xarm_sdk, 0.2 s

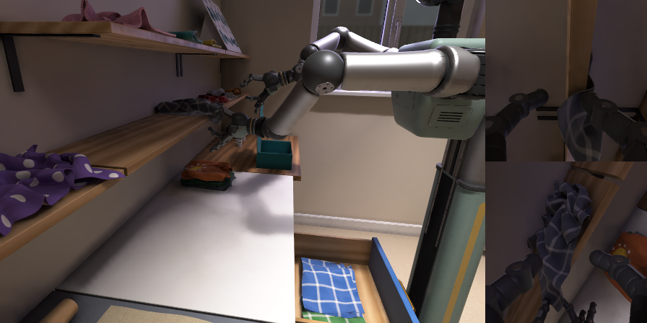R 686 -193 1164, 94 1 -34, -29 -51 -81, 45, tips 0 -32 145, 23 102 129, 0 30 146, -23 100 131. L 778 3 1060, 99 -15 0, -1 -6 100, 30, tips 0 23 144, 23 -103 129, 0 -25 147, -23 -103 129. Base. Camera 468 1028 1268, 17 -93 -32, -98 -19 2
right.set_servo_cartesian([686.3, -192.9, 1163.5, -112.7, -28.2, -77.9])
right.set_gripper_position(301)
right.move_thumb(0.0, -32.0, 144.8)
right.move_index(23.0, 102.3, 129.2)
right.move_middle(0.0, 30.3, 146.5)
right.move_ring(-23.0, 100.4, 131.1)
left.set_servo_cartesian([778.3, 3.1, 1060.2, 89.9, -3.5, 81.3])
left.set_gripper_position(203)
left.move_thumb(0.0, 22.9, 144.1)
left.move_index(23.0, -102.7, 129.0)
left.move_middle(0.0, -25.0, 146.7)
left.move_ring(-23.0, -102.5, 129.1)
base.move(0.0, 0.0, 0.0)

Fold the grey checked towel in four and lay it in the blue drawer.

right.set_servo_cartesian([687.3, -192.8, 1163.0, -112.8, -28.2, -77.9])
right.set_gripper_position(300)
right.move_thumb(0.0, -32.3, 144.9)
right.move_index(23.0, 102.2, 129.2)
right.move_middle(0.0, 30.0, 146.4)
right.move_ring(-23.0, 103.6, 128.1)
left.set_servo_cartesian([780.8, 3.7, 1057.9, 90.1, -3.6, 81.3])
left.set_gripper_position(153)
left.move_thumb(0.0, 15.4, 142.2)
left.move_index(23.0, -103.1, 129.2)
left.move_middle(0.0, -24.5, 146.1)
left.move_ring(-23.0, -102.8, 128.7)
base.move(-0.1, 0.2, 0.0)
